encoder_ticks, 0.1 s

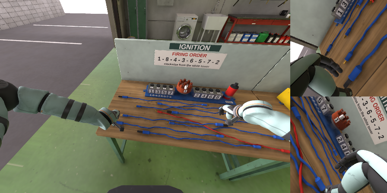R joints 17 80 -22 114 64 -69 57, 464 -424 123, 0 -20 -98, 100 2 0, 40, tips 12 13 105, 18 66 105, 3 66 105. L joints 90 53 -111 115 51 -73 117, 480 174 65, 3 20 -98, -99 15 0, 38, tips 13 -14 104, 18 -64 106, 4 -65 105. Torso joints 261. Base. Head 0 38. Camera 135 -1 610, 71 0 -70, 0 -100 0
2241,2962,1795,3344,2771,1267,2699,40,12,13,105,18,66,105,3,66,105,3067,2654,784,3356,2631,1221,3374,38,13,-14,104,18,-64,106,4,-65,105,261,0,0,2048,2049,2486

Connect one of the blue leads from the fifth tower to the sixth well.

2238,2949,1789,3337,2753,1274,2697,40,12,13,104,18,67,105,4,66,105,3067,2653,784,3355,2631,1221,3374,38,13,-14,104,18,-65,106,4,-65,105,261,0,0,2048,2049,2486
